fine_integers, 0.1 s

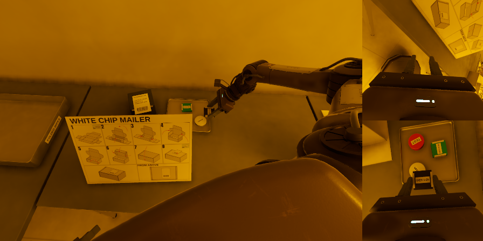R 492 -395 71, 24 48 -84, 85 -52 -5, 53. L 258 207 88, 42 -52 -74, 0 -82 57, 35. Base. Camera 116 -35 747, 49 -26 -83, -47 -88 0
49227,-39465,7082,-24026,-13264,-6638,5272,25831,20727,8813,24836,1704,5516,3500,0,0,0

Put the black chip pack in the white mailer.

43174,-38262,7440,-25117,-11135,-7049,4932,25874,20756,8794,24842,1706,5511,3500,-5,-9,3
